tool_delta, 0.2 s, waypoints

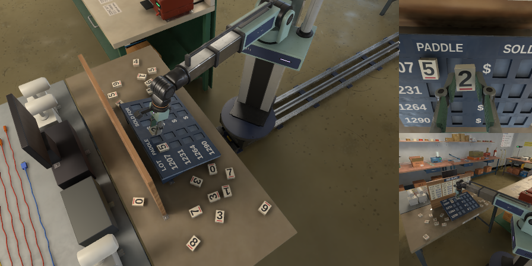R -193 951 617, -24 96 -15, -58 -2 82, 33. Base. Camera 1100, 0 85 53, 100 0 0

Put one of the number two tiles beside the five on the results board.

R501477514501503507468 B500500500
